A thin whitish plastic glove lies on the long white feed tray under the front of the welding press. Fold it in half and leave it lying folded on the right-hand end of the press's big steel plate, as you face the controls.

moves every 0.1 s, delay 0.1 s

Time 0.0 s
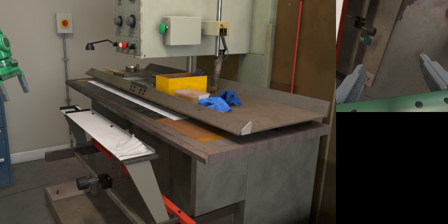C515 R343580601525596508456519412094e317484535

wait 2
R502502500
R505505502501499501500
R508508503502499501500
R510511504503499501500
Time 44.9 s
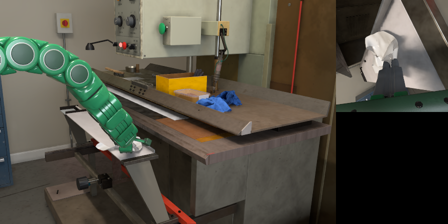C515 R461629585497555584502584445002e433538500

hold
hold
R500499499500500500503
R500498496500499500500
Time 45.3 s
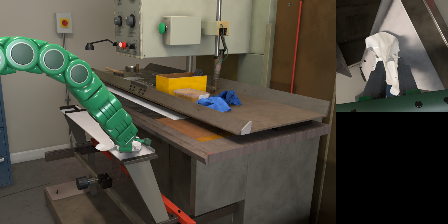C515 R461629585497555584502584445027e433538500

R500497493499499499500
R500496488
R500495485498500500504
R500494484497500501500e501488488
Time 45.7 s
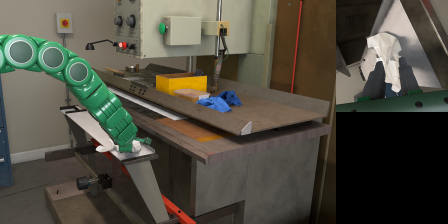C515 R461628582497555583503583445027e433536498

R500492485496501500503e499485490
R500487485495503500500e496477490
R500480489495505500500e493472492
R500480492495504500500e489474497
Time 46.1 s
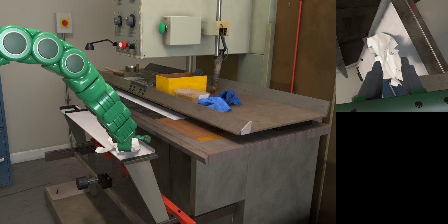C515 R461623575499560580501580440034e431526493

R500485494495503500500e488480503
R501491497e491488504
R501495500e495495503
Re498499502
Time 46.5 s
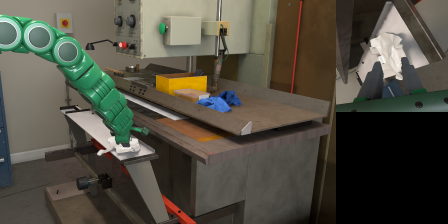C515 R461618572502564577498577436034e428521493

hold
hold
hold
R499499502499501497503
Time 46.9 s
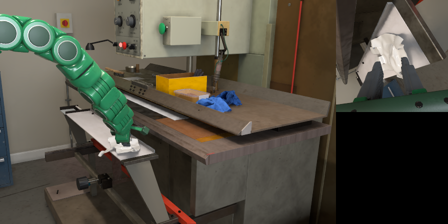C515 R462618573502564576499576436034e428521493

R497499503497501493506
R495498504495501489500
R493498506493501486503
R493498507492501484500
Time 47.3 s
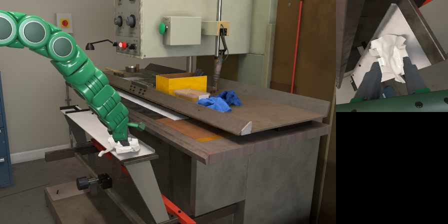C515 R460617574513568572509572431043e421517497

R492497507492502484504e475490515
R491498507493502486500e474491518
R492499505493501488500e472493523
R494498505493501488503
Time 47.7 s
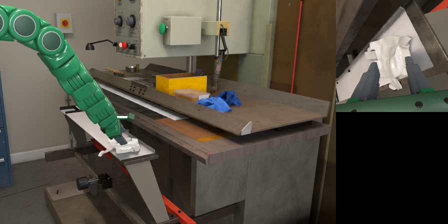C515 R457616577528570566521563425047e413514502

R495497505493501488500
R495497505494501488500e457502530
R495498505494502487504e456507528
R495498505494502487500
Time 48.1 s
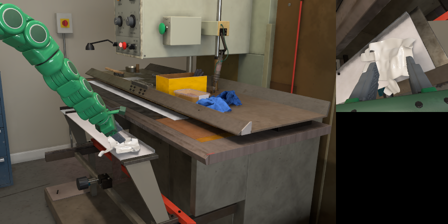C515 R455615579542569559530551419054e397513514

R494497505494502488505
R495499508491502491500
R495501513488503495505
R496503516486504501500
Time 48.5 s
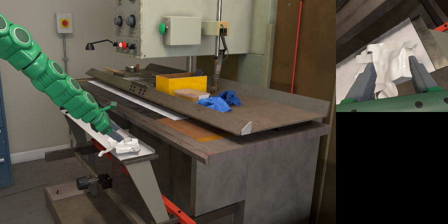C515 R453615583554568549535535413064e379518524

R497506516485505505505
R498507517484506507500
R498506516484505508505
R499506514485505507500
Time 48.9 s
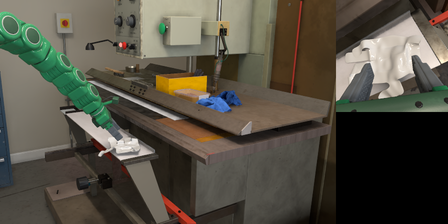C515 R451618590550583525526514404074e386516534

R499505513487505506500
R498504510490503504500
R499503506494502503500
R500500503
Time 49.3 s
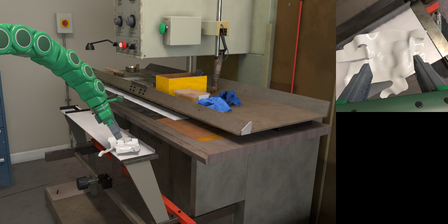C515 R451619594545589511521501402074e389520540

hold
hold
R500500500499500500500
hold
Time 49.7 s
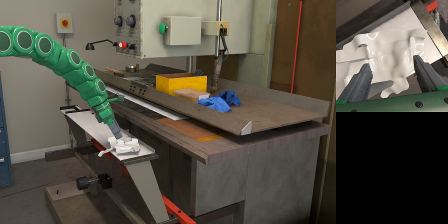C515 R451620595545589509520500402074e390521541

hold
R504506500
R508513499
R510517498
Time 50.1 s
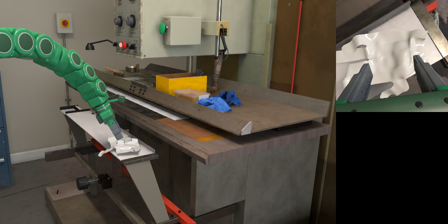C515 R452621595545589509520500402074e390522542

R511516498501500500500
R510514498
R508512499
R506510500
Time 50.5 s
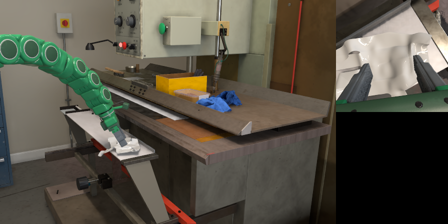C515 R456628594544589509520500402074e394528542

R505510501
R504509501
R503508501
R502505500
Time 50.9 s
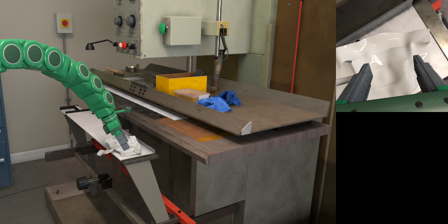C515 R459632595544589509520500402074e397532543

hold
hold
hold
hold
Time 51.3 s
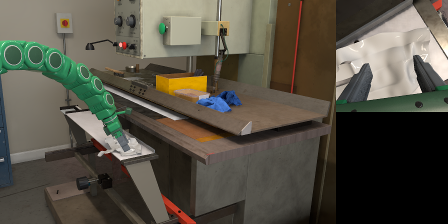C515 R459633595544589509520500402074e397534543

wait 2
R500501500
R501502500
R501502500
R501502501
R502502501
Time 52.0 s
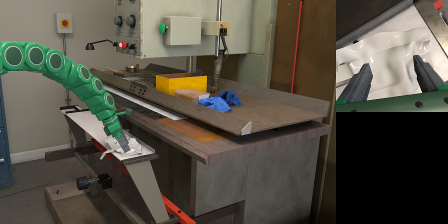C515 R459634595544589509520500402074e397534543

R502502500
R501501500
R501502500500501500492
hold
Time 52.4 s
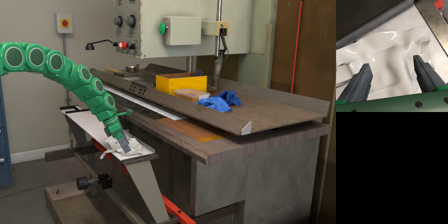C515 R460635595545589509519500402068e398535543

R501502500500500500500
R500502500
R500502500500500500492
hold
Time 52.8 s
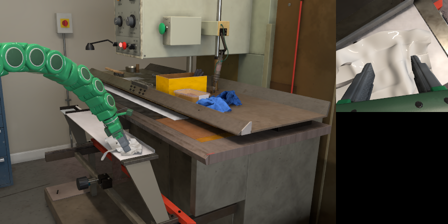C515 R460635595545589509519500402058e398535543

hold
hold
R501502500500500500490
R501502500500500500490
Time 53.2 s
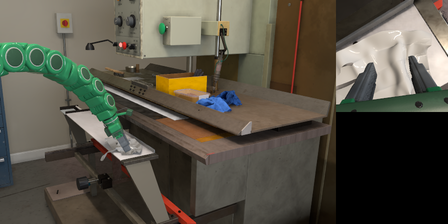C515 R460635595545589509519500402052e398535543

hold
hold
R500502500500500500492
hold
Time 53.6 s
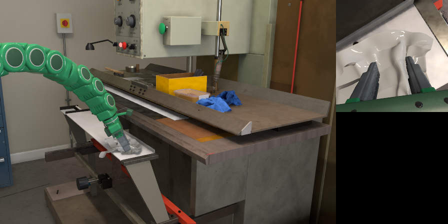C515 R460635595545589509519500402040e398535543

hold
hold
R500502500500500500492
hold
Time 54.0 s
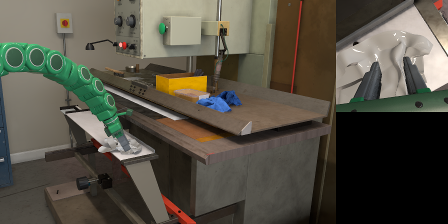C515 R460635595545589509519500402034e398535543

hold
hold
R501502499500500500490
hold
R500502500
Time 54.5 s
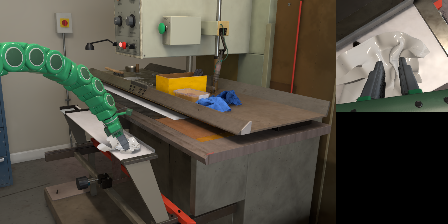C515 R460635595545589509519500402023e398535543

hold
R500502500500500500492
hold
hold
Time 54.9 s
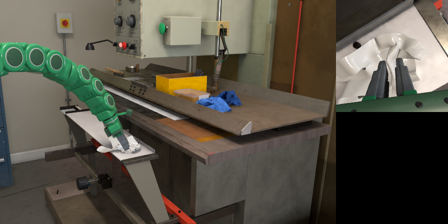C515 R460635595545589509519500402015e398535543

hold
R501503500500500500493
R501502500
hold
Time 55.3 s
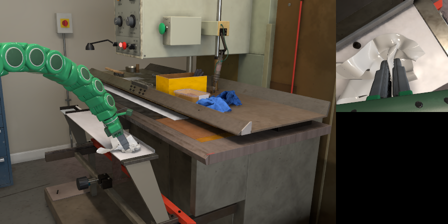C515 R460635595545589509519500402007e398535543

hold
hold
R500502500
hold
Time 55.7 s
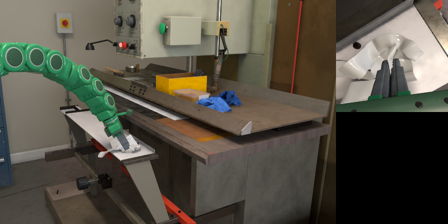C515 R460635595545589509519500402006e398535543

hold
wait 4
R500502500500500501497
hold
hold
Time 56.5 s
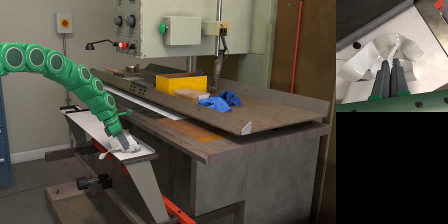C515 R460635595544589509519501402006e398535543

R500502500500500500507
hold
hold
R499500500
R496494499
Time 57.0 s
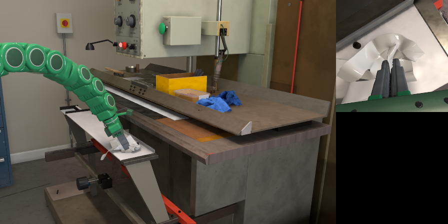C515 R460635595544589509519501402006e398535543

R493487498
R491482498499499500500
R490482498
R491481497
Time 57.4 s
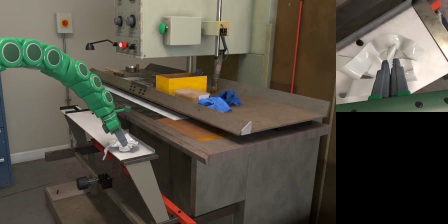C515 R457630594545589509520500402006e395530542

R492478497500500499500
R493471497501499497500
R493467496501499496500
R494466495500499496500
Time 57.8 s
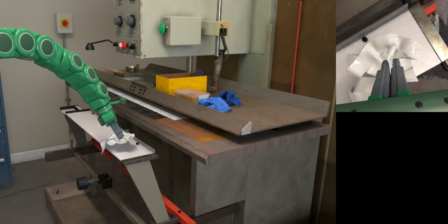C515 R453618593547588511521500402006e389519539

R494465495500499496500
R493465495501498496500
R492465495501498496500
R493464495501499496500
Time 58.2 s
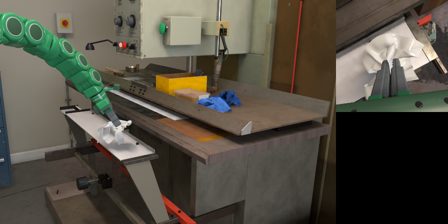C515 R451605591552585512523500403006e383510536

R493469495500499496500
R495475496500499497500
R497482497
R499491499500500499500
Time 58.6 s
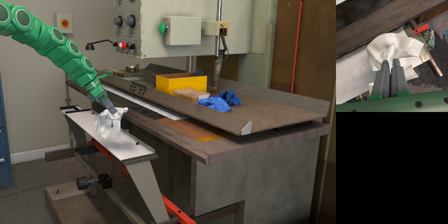C515 R448591589556581515525500403006e376499532

hold
R500500500
hold
hold
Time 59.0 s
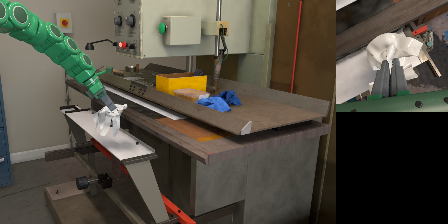C515 R448589589557581514525500403006e375499532

hold
hold
hold
hold
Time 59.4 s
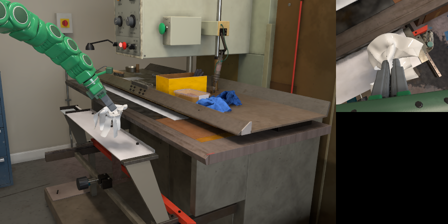C515 R448590589557581514525500403006e375499532

hold
hold
hold
hold
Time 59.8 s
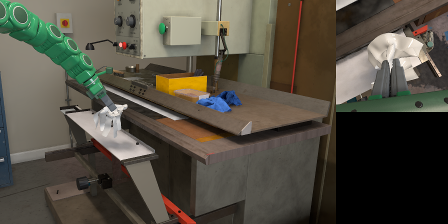C515 R448590589557581514525500403006e375499532

hold
hold
hold
hold
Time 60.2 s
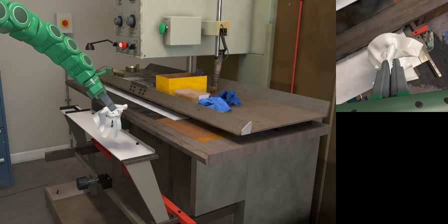C515 R448590589557581514525500403006e375499532

hold
hold
hold
hold
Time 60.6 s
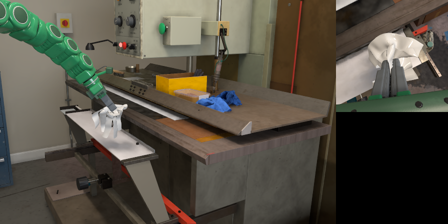C515 R448590589557581514525500403006e375499532

hold
hold
hold
hold
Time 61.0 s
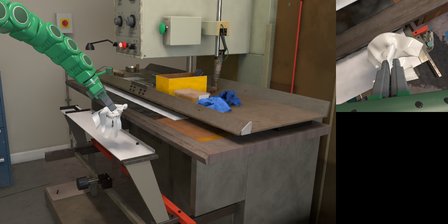C515 R448590589557581514525500403006e375499532

hold
hold
hold
hold
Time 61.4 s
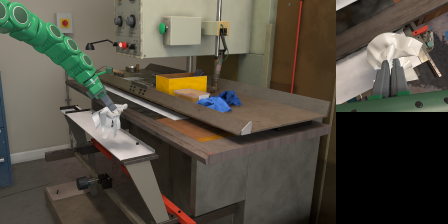C515 R448590589557581514525500403006e375499532

hold
hold
hold
hold
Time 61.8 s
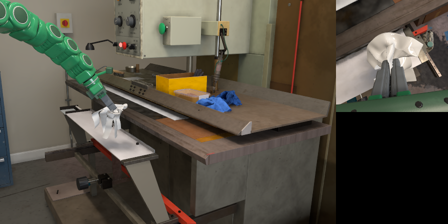C515 R448590589557581514525500403006e375499532

hold
hold
hold
hold
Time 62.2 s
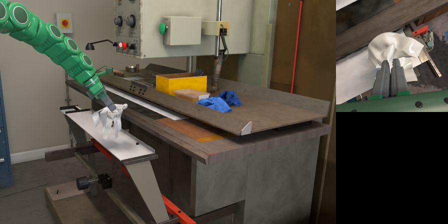C515 R448590589557581514525500403006e375499532

hold
hold
hold
hold
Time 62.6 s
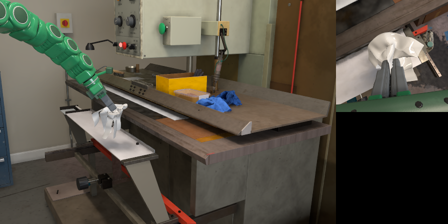C515 R448590589557581514525500403006e375499532

hold
hold
hold
hold
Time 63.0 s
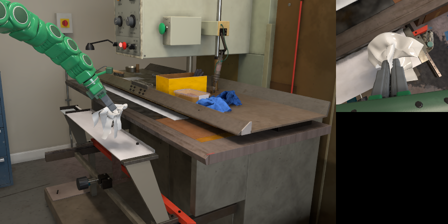C515 R448590589557581514525500403006e375499532

hold
hold
hold
hold
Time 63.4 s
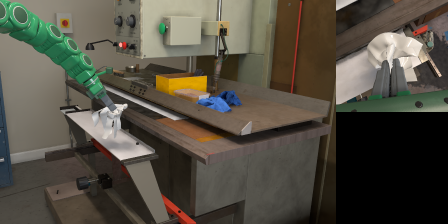C515 R448590589557581514525500403006e375499532

hold
hold
hold
hold
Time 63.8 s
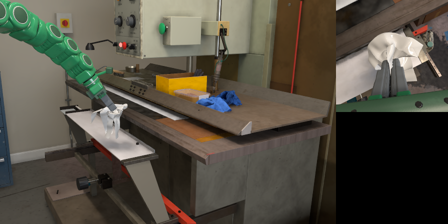C515 R448590589557581514525500403006e375499532

hold
hold
hold
hold
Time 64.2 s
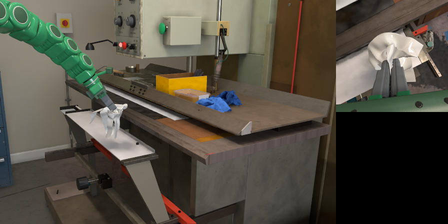C515 R448590589557581514525500403006e375499532

hold
hold
hold
hold
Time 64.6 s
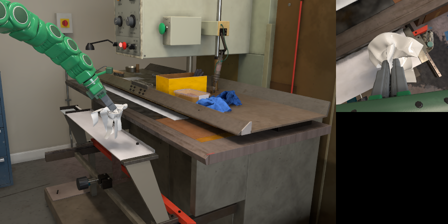C515 R448590589557581514525500403006e375499532

hold
hold
hold
hold
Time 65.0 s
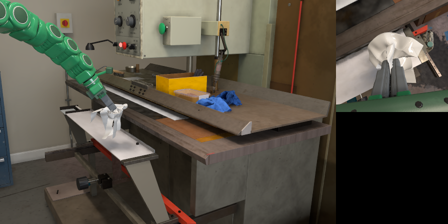C515 R448590589557581514525500403006e375499532

hold
hold
hold
hold
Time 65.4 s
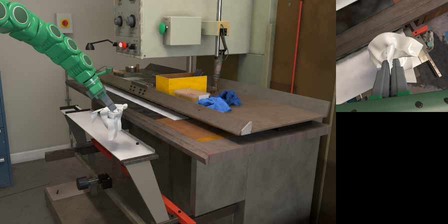C515 R448590589557581514525500403006e375499532

hold
hold
hold
hold
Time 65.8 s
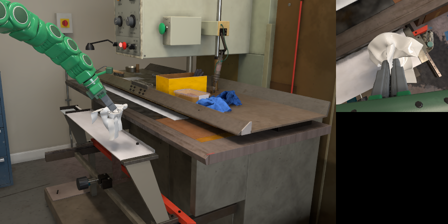C515 R448590589557581514525500403006e375499532

hold
hold
hold
hold
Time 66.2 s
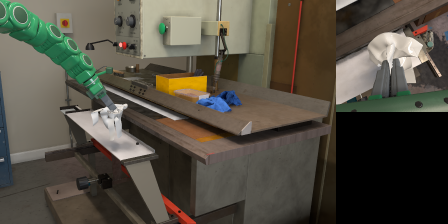C515 R448590589557581514525500403006e375499532

hold
hold
hold
hold
